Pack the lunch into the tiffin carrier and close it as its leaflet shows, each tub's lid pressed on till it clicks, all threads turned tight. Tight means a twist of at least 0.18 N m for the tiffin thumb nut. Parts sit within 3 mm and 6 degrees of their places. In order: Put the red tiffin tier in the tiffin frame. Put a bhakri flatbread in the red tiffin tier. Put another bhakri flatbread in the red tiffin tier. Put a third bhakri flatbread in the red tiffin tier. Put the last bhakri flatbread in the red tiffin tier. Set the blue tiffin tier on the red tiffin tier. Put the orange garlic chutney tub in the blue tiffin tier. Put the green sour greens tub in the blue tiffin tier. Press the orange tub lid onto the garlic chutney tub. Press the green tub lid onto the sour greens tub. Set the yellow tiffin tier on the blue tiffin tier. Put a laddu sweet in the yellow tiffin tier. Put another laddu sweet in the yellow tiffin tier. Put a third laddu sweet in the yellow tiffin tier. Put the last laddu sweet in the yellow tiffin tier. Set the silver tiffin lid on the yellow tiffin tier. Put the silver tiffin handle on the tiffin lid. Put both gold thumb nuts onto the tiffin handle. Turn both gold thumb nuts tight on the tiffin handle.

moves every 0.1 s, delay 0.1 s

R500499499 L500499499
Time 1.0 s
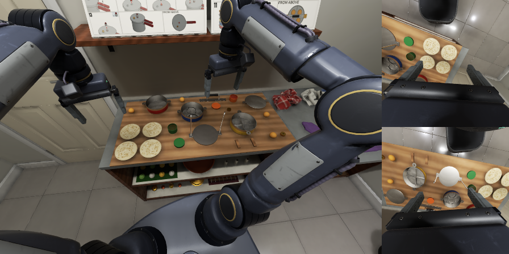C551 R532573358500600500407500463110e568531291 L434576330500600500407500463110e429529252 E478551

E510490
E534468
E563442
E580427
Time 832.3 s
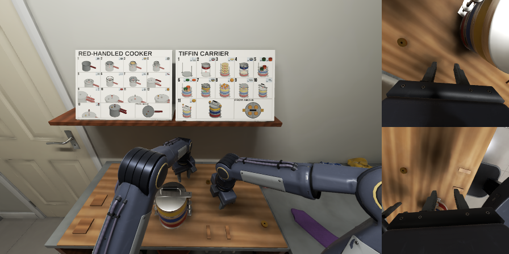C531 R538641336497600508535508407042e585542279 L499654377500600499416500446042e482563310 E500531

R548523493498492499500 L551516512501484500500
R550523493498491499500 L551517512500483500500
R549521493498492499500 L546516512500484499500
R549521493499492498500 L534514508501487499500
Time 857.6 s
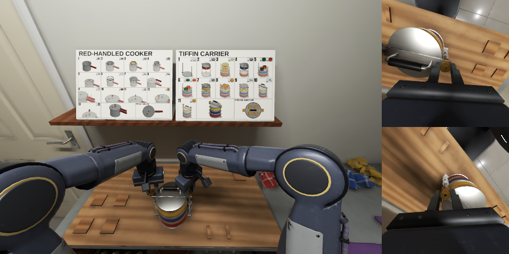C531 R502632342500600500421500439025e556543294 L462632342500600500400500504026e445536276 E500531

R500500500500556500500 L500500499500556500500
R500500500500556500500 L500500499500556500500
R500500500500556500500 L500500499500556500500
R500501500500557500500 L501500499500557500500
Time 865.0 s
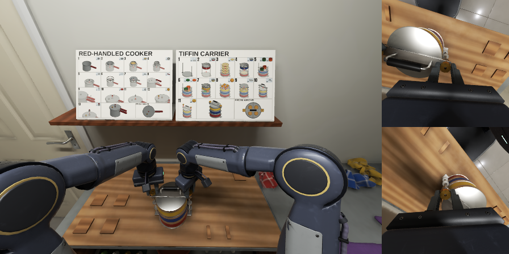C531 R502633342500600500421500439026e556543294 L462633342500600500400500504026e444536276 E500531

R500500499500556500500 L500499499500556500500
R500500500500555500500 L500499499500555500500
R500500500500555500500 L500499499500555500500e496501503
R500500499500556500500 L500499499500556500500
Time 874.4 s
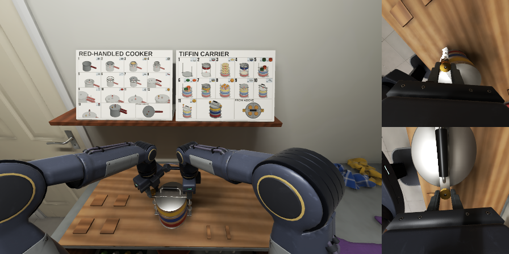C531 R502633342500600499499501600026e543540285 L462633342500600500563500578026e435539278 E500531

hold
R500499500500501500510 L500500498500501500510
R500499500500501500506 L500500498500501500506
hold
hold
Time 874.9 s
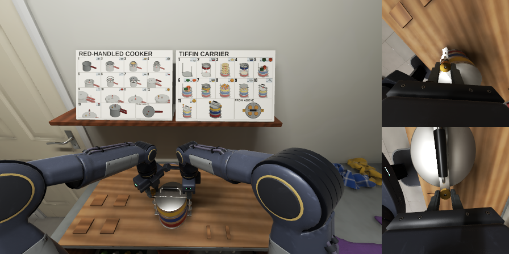C531 R502633342500600499500501600025e543540285 L462633342500600500564500577026e435539278 E500531

hold
R501500499
R501498499 L501497499
R501489499 L501488499
R503479498 L498478498
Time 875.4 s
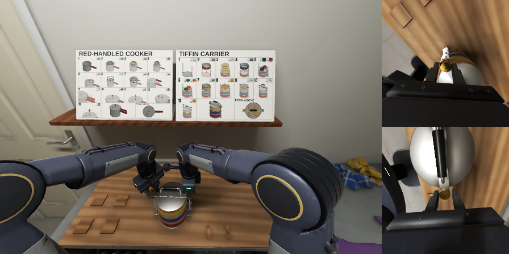C531 R502633342500600499500501600031e543539285 L462633342500600500564500577032e435538277 E500531

R516474492 L485474493
R530474487 L471475487
R542479481 L459480482
R547486478500500500540 L454486479500500500540
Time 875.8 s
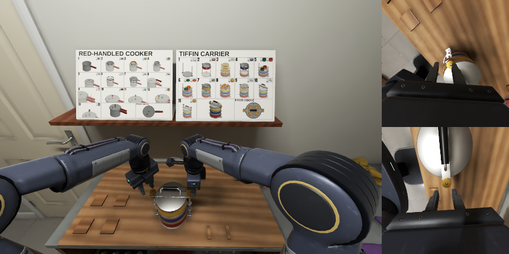C531 R510623339500600500500500600031e554535277 L454622339500600500564500577032e430537267 E500531

R547491478500500500540 L454490479500500500540
R544492479500500500540 L457491480500500500540
R533494484500500500539 L468494484499500500540
R523495489 L478496489499500501540
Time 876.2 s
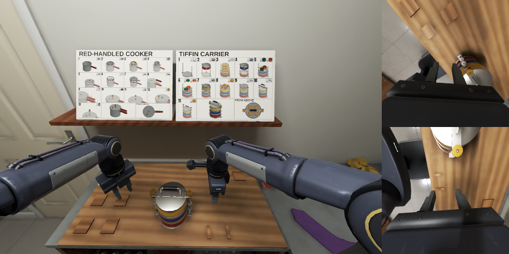C531 R529619330499600500500500600063e568534266 L435618331501600500564499577047e426537255 E500531

R511498494 L490498495500500501500
hold
R501499499 L499499499
L500499499
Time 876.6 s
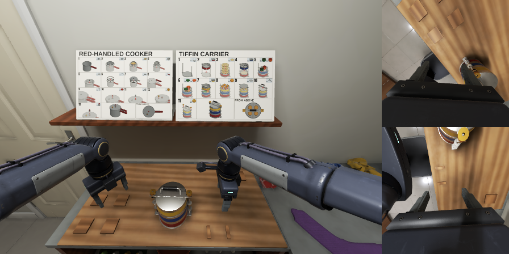C531 R533618328500600500500500600080e570534264 L431618329500600500564500577080e426537254 E500531

hold
hold
hold
hold
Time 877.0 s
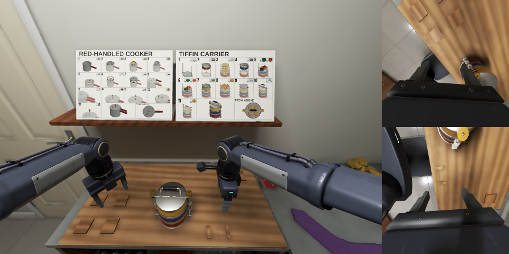C531 R533618329500600500500500600080e570534264 L431618329500600500564500577080e426537254 E500531

hold
hold
hold
hold
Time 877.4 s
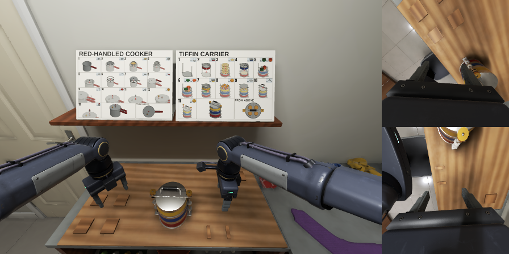C531 R533618329500600500500500600080e570534264 L431618329500600500564500577080e426537254 E500531

done
